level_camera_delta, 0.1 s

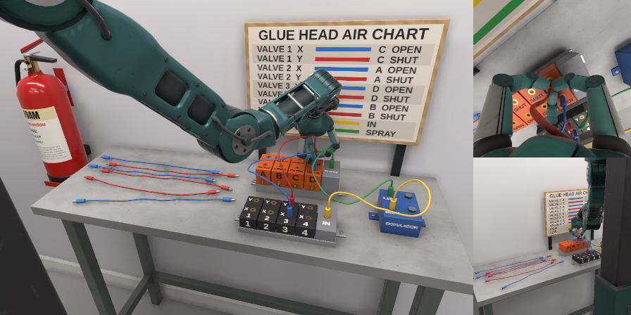R 197 441 775, 16 98 9, 19 6 -98, 7, tips 0 -14 135, 7 4 135, -12 7 136. Base. Camera 534, -3 48 87, 100 5 0

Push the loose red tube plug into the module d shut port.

R499516501499500501493t500511493i485491487m518490486 B500500500
